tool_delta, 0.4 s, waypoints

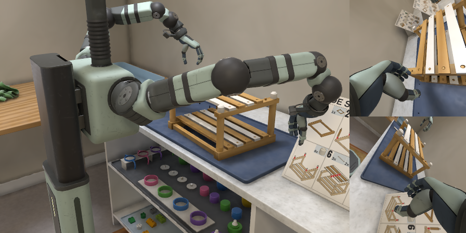R 351 459 955, -1 100 0, -11 -1 99, 42, tips 13 12 105, 18 66 105, 3 66 105, -11 67 102. L 66 369 1533, -1 100 -4, -97 0 24, 42, tips 12 -12 104, 18 -67 105, 4 -66 105, -11 -67 102. Base. Camera 634, -1 38 93, 100 2 0

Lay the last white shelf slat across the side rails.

R500500500500500500501t500500500i500500500m500500499r500500500 L434583527499500543499t500500500i500500500m500500499r500500500 B500500500
